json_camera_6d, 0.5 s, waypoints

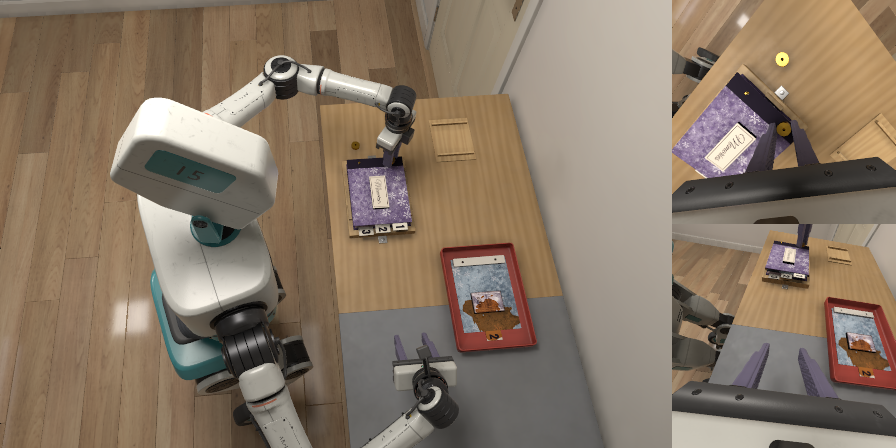R 177 275 1291, -7 -29 95, 100 -7 5, 54. L 156 -187 1555, -1 42 91, 53 -77 36, 27. Base. Camera 2193, 1 -42 -91
{"right": {"position": [0.177, 0.275, 1.291], "rotation": [-0.057, -0.954, -0.294, 0.996, -0.075, 0.049], "gripper": 0.054}, "left": {"position": [0.156, -0.187, 1.555], "rotation": [-0.846, -0.488, 0.215, 0.533, -0.765, 0.360], "gripper": 0.027}, "base": [0.000, 0.000, 0.000]}

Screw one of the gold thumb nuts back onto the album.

{"right": {"position": [0.177, 0.275, 1.291], "rotation": [-0.057, -0.954, -0.294, 0.996, -0.074, 0.049], "gripper": 0.054}, "left": {"position": [0.156, -0.187, 1.555], "rotation": [-0.722, -0.631, 0.283, 0.692, -0.652, 0.310], "gripper": 0.000}, "base": [0.000, 0.000, 0.000]}
